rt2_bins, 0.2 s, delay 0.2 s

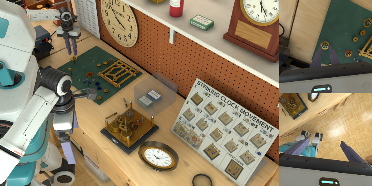R 301 -265 412, 0 0 -100, 0 -100 0, 128. L 195 647 93, 0 -1 -100, 94 -33 0, 25. Base. Camera 465 -866 1199, 6 71 -70, 100 -10 -1

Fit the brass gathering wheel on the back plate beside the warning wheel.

0 128 128 128 128 128 128 0 128 128 128 128 128 128 205 128 128 128
